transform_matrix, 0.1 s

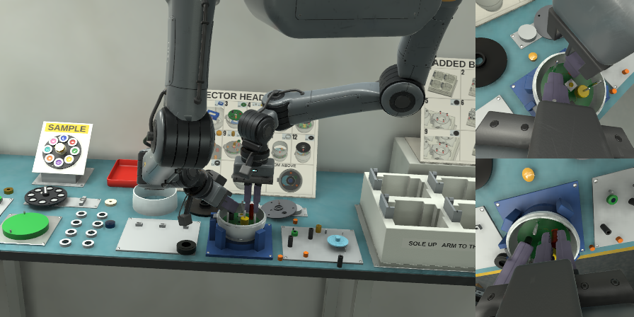R 248 43 92, 1 0 -100, -37 -93 0, 10. L 261 91 90, 31 -69 -65, -91 -40 0, 0. Base. Camera -968 487 780, 87 -29 -40, -30 -95 4
right matrix: 0.931 -0.365 0.009 0.248 -0.365 -0.931 -0.004 0.043 0.009 0.000 -1.000 0.092; gripper: 0.010
left matrix: 0.260 -0.914 0.310 0.261 -0.594 -0.405 -0.695 0.091 0.761 -0.004 -0.649 0.090; gripper: 0.000
base: 0.000 0.000 0.000

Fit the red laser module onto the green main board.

right matrix: 0.931 -0.366 0.007 0.248 -0.366 -0.931 -0.004 0.043 0.008 0.001 -1.000 0.092; gripper: 0.000
left matrix: 0.268 -0.914 0.305 0.259 -0.601 -0.406 -0.689 0.091 0.753 0.002 -0.658 0.088
